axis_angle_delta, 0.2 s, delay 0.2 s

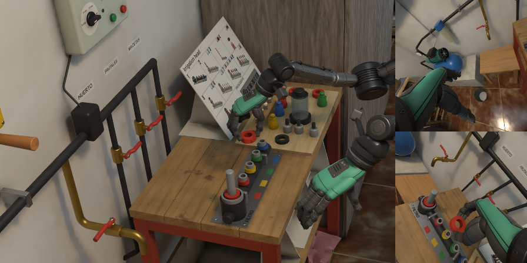R 581 -198 954, 2 0 -100, 100 9 2, 35, tips 15 21 124, 24 71 125, 6 70 125, -10 43 56, -22 41 51. L 428 305 1075, 0 0 -100, -99 -17 0, 96, tips 15 12 123, 21 -106 124, 4 -106 125, -13 -107 122, -28 -104 102. Base. Camera 594 1346 1970, 7 -84 -54, -99 -1 -11

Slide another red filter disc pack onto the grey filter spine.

right position: 4.6 9.6 0.2; rotation: 0.01 -0.04 1.00 11.0; gripper: 2.0; thumb: 0.1 1.4 -0.3; index: 0.0 -0.7 -0.1; middle: 0.0 -0.7 -0.2; ring: 0.0 0.0 0.0; little: 0.0 0.0 0.0
left position: 0.0 0.0 0.0; rotation: -0.98 0.09 -0.16 0.1
